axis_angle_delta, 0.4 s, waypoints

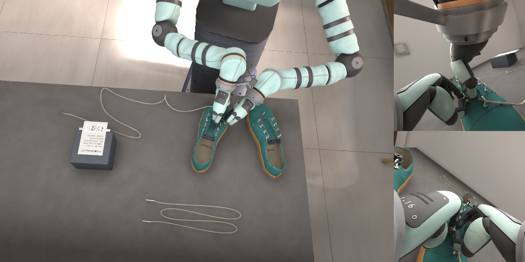R 552 55 64, 9 8 -99, 98 -18 7, 1, tips 15 29 90, 15 49 92, 5 37 60. L 556 72 59, 34 -52 -78, -90 4 -43, 0, tips 15 -31 90, 16 -43 92, 6 -37 58. Base. Camera 1020 50 1014, -39 -5 -92, -28 96 6

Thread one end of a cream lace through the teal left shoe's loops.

right position: -0.1 0.3 1.4; rotation: 1.00 -0.04 0.00 2.9; gripper: 0.7; thumb: 0.0 -0.4 0.0; index: -0.1 0.4 0.0; middle: 0.0 0.0 0.2
left position: 0.1 0.7 -0.1; gripper: 0.0; thumb: 0.0 -0.2 -0.1; index: 0.0 0.2 -0.1; middle: 0.0 0.0 -0.2
base: 0.0 0.0 0.0
